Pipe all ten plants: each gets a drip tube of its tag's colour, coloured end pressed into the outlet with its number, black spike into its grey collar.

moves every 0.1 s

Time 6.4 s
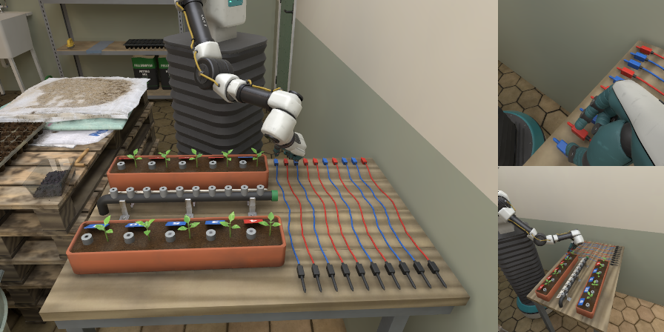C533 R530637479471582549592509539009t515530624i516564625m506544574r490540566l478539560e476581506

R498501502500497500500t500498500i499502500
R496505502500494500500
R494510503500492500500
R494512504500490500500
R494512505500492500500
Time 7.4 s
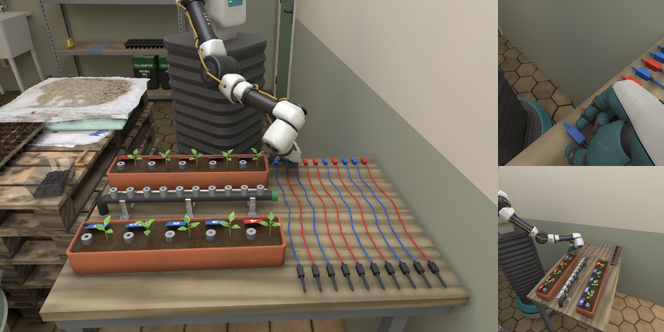C533 R526645481464582544585509552012t515528624i515565625m506544574r490540566l478539560e481580506

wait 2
Rt500504500i500497500
hold
Rt500504500i500497500
Rt500503500i500496500
Rt500503500
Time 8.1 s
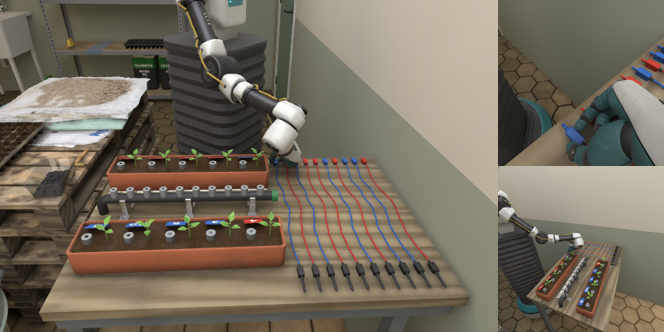C533 R526645481464582544585509552006t515532624i515562625m506544574r490540566l478539560e481580506

Rt500503500i500496500
Rt501504499i501496499
Rt501514495i502486495m500500497r500500497l500500498
Rt502522491i504479490l501500497
Rt502522491i504479491m500500497r500500497
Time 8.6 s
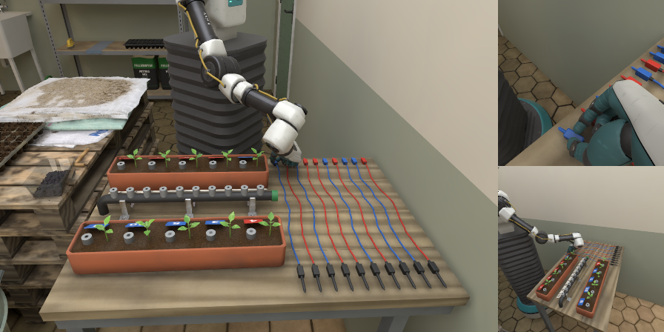C533 R526645481464582544585509552000t517539622i517554623m506544572r490540564l478539558e481580506

Rt500514495i502487495m500500497r500500497l501501497
Rt501516494i502487495m500500497r500500497
Rt501517493i502487494m500500497r500500497l500500498
R499499502t502519492i503484493m500500497r500500497l500500498
R499497501t502521491i503483492m500500497l500500498
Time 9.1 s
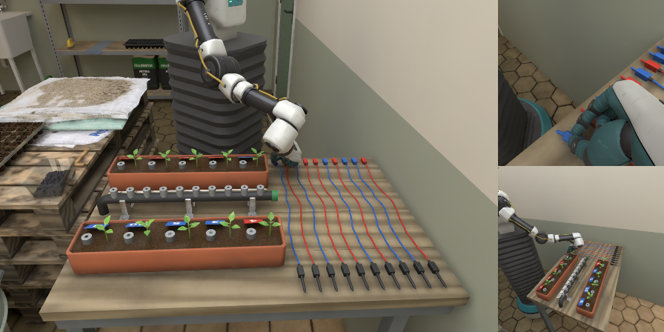C533 R526645481464582544585509552000t516539623i518552623m506544568r490540560l479540554e481580506

R500492502i502482491m500500497r500501498l500501498
R500485501t502523490i503481490
R499477502t503524489i504481490l500501499
R499471501500501500500t504524489i504480489m500501499r500501499
R499464501499503499500t503523490i503481490l500501499
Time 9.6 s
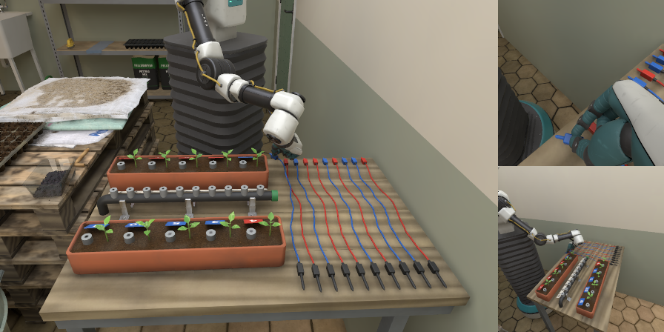C533 R526637480465583544585509552000t514540623i517551623m506544565r490541558l478541552e477582506

R500460500499505499500t503516493i502487494m500501498r500501498
R499455500497509499500t503511495i502491496l500501499
R499450499495513499500t503514494i502488494r499501499
R498447499494515499500t503518493i503485493r499501499
R498445499493515499500t504521491i504482491
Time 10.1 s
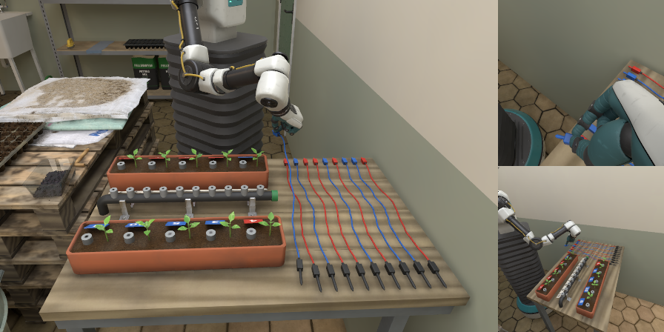C533 R526613479474587543593510535000t514540623i517552623m506545563r490542556l478542551e463584504

R498445499492514500500t504524489i504479489
R498446498491514501500t505527486i505476486
R499447495490514501500r500501500
R500447492488514500500
R501449487487514499500
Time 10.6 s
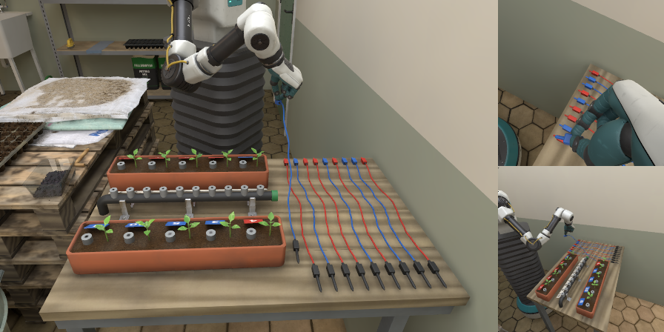C533 R526587476484593532599514509000t514540623i517551623m506545563r490543556l478542551e453578496

R501453481486514498500
R501462473486514498500
R501472467486514500500t504520491i503483491r500500499
R500484461487515502500t503514494i502488494l500500499
R499492455487516504500t502511496i501491496
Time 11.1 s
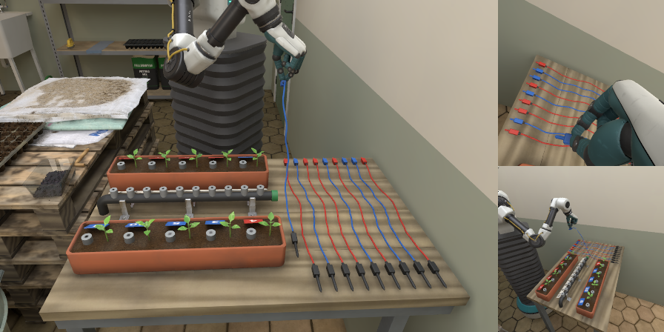C533 R526570460491599511597511480000t514540623i517552623m506545563r490543556l478542551e458572491

R497499451487517507500t503514494i502488494
R495503451488517510500t503517492i503485492
R494506451489518514500t504521491i504481491l501499501
R494508453490518517500t504524489i504478489
R496507466493514515500t500499502i499503503m500498512r500497511l501497509
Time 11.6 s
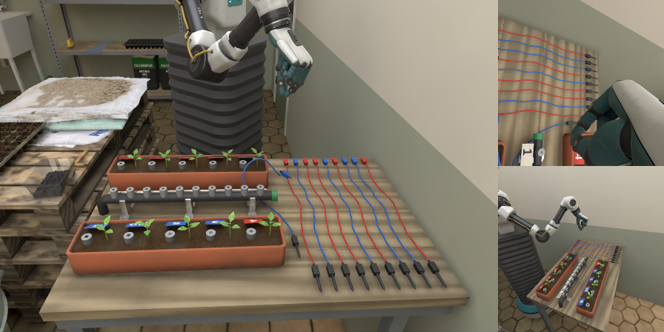C533 R523571434474596498583521448000t514542622i517551623m506545563r490543555l478542551e476569492

R499504486496507509500t501500502i500502502
Rt501501502i499500502
R499499502t502507498i501493498m500501502r500500502
Rt503520492i504480491m500500498r500501498l501500498
Rt503520491i504480491m500500497r500500497
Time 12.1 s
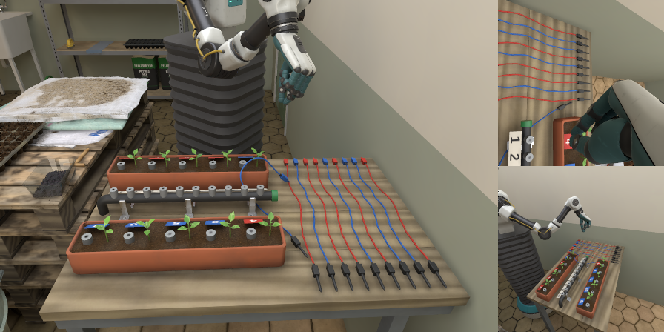C533 R523573430466594496577526442000t514542624i517551625m506544573r490540565l478539559e481568493

Rt502511496i502489496m500500497r500500497l501501497
Rt502503499i501497499m500500497r500500497l501501497
R500499502500501500500t502501499i501498499l500500498
R500501504499504498500t501496499i500503500m500499500r500500501l501500501
R501505508499509497500t501490500i499510501m500500503l500500502
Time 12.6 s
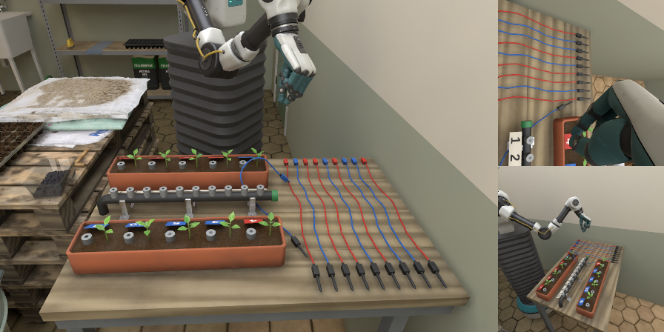C533 R523573430467594497576525440000t514540624i517553625m506543570r490540562l479540555e481568494

R503511512498515495500t500488500i498513500m500500505r500499503l500500502
R505517515498520493500r500500502l500500502
R506520518497524491500i499505500r500500502l500500502
R507522520496527490500t500499500
R507523520496528490500r500500501
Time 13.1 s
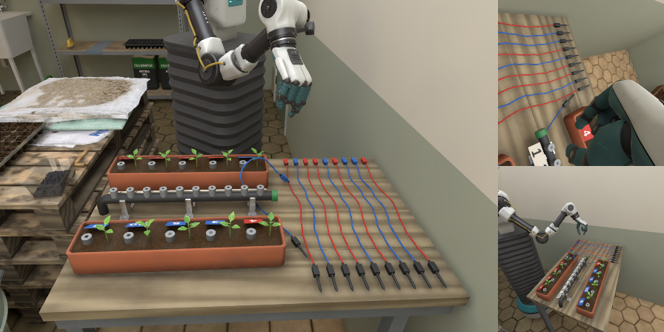C533 R526583437480598503552513416011t514529624i515565626m506543575r490540565l479540559e480579504

R506523520497528490500l500499501
R506523520497527491500
R506524520497527491500
R505525520497526491500
R504525519497524491500
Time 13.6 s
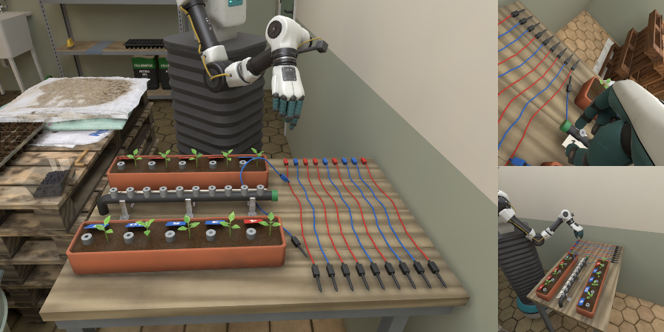C533 R530596447499600503507503400010t514529624i515565626m506543575r490540566l478539560e482588521

R503526517497522492500
R501527515497520493500t501501501
R500528514498519494500
R500528514498518494500
R500525513498516494500
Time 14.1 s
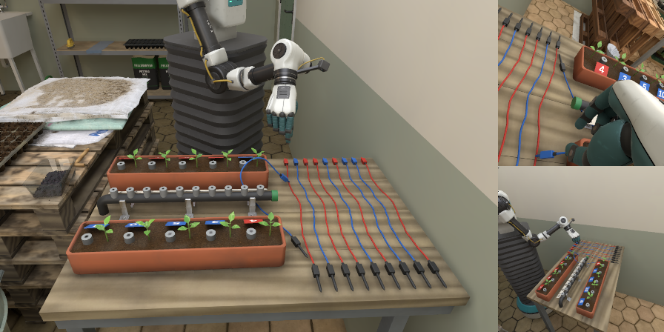C533 R531610454511599496472500404009t515530625i515565626m506543575r490540566l478539560e482593534

R500521511498513495500
R500514508499509497500
R500507505499505498500
R500502503
hold
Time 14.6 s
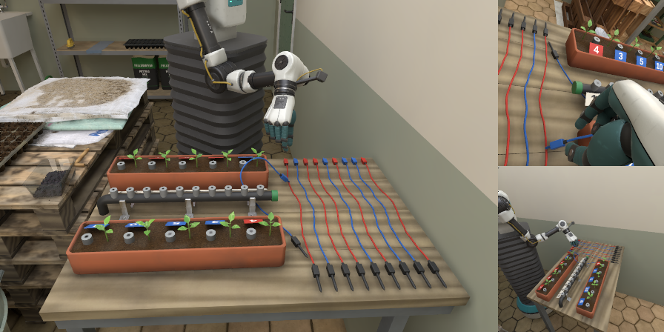C533 R531618457516598492458500409009t515530625i515565626m506543575r490540566l478539560e481594540

hold
R500493501500498501500
R501488501500495503500
R501480500500491505500
R501476500500487507500
